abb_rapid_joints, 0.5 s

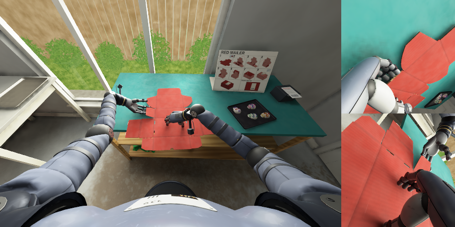R joints 33 24 -51 91 55 -59 -41, 510 -28 817, 18 -1 -98, 18 98 2, 83, tips 14 -2 124, 21 96 125, 4 96 125, -12 96 122, -28 97 106. L joints 48 8 17 32 45 -92 66, 643 162 868, 0 -100 1, -15 1 99, 67, tips 15 -6 125, 21 -88 125, 4 -88 125, -12 -89 122, -28 -91 109. Torso joints 746. Base. Head 0 53. Camera 123 0 1449, 61 0 -80, 0 -100 0
T_ROB_R: MoveAbsJ [33.0,24.2,-50.8,91.3,55.3,-59.0,-40.8], vmax, fine, tool0;
T_ROB_R: g_MoveTo 83.2;
T_ROB_R: Set_thumb [14.2,-2.5,124.4];
T_ROB_R: Set_index [21.0,95.5,125.3];
T_ROB_R: Set_middle [3.6,96.0,125.2];
T_ROB_R: Set_ring [-12.4,96.1,121.6];
T_ROB_R: Set_little [-27.9,96.9,106.2];
T_ROB_L: MoveAbsJ [47.5,8.0,17.1,32.4,45.5,-92.1,65.7], vmax, fine, tool0;
T_ROB_L: g_MoveTo 67.3;
T_ROB_L: Set_thumb [15.0,-5.7,124.6];
T_ROB_L: Set_index [20.7,-87.9,125.0];
T_ROB_L: Set_middle [4.1,-88.2,125.1];
T_ROB_L: Set_ring [-12.3,-88.6,121.5];
T_ROB_L: Set_little [-27.6,-90.5,108.6];
Set_torso [745.8];
Set_base [0.0,0.0,0.0];
Set_head [0.0,52.8];

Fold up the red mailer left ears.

T_ROB_R: MoveAbsJ [30.0,24.5,-50.5,93.2,51.5,-57.1,-36.2], vmax, fine, tool0;
T_ROB_R: g_MoveTo 68.2;
T_ROB_R: Set_thumb [24.2,1.7,125.3];
T_ROB_R: Set_index [21.1,95.3,125.4];
T_ROB_R: Set_middle [3.6,96.2,125.2];
T_ROB_R: Set_ring [-12.4,95.9,121.6];
T_ROB_R: Set_little [-27.8,96.9,106.4];
T_ROB_L: MoveAbsJ [48.5,8.1,17.2,29.4,45.7,-91.1,64.4], vmax, fine, tool0;
T_ROB_L: g_MoveTo 67.5;
T_ROB_L: Set_thumb [15.0,-5.0,124.4];
T_ROB_L: Set_index [20.6,-87.7,125.0];
T_ROB_L: Set_middle [4.0,-88.5,124.7];
T_ROB_L: Set_ring [-12.3,-88.4,121.5];
T_ROB_L: Set_little [-28.3,-90.7,108.7];
